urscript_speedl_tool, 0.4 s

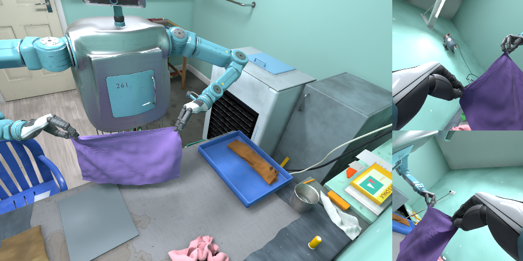R -353 512 548, 87 50 -4, 50 -87 -3, 0, tips 12 45 123, 20 50 125, 4 55 127. L -17 512 620, -46 68 -57, 22 71 67, 0, tips 12 -41 125, 21 -48 125, 5 -50 125. Base. Camera 814, 6 64 77, 100 -9 0

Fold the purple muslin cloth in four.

speedl(in_tool([0.072, -0.017, -0.012, 0.00, 0.00, 0.00]), a=5) # right
rq_move(255) # right
set_thumb([0.000, 0.000, 0.000]) # right
set_index([0.000, 0.000, 0.000]) # right
set_middle([0.000, 0.000, 0.000]) # right
speedl(in_tool([0.051, 0.056, -0.034, 0.00, 0.00, 0.00]), a=5) # left
rq_move(255) # left
set_thumb([0.000, 0.000, 0.000]) # left
set_index([0.000, 0.000, 0.000]) # left
set_middle([0.000, 0.000, 0.000]) # left
set_base([0.000, 0.000, 0.000])
